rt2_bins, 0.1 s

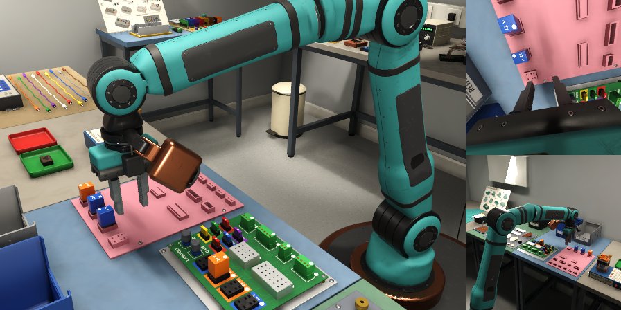R 784 53 75, 0 0 -100, -96 -26 0, 38. Camera 838 751 512, -31 -84 -45, -94 34 0

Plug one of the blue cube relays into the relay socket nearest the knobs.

0 138 112 127 128 128 128 168
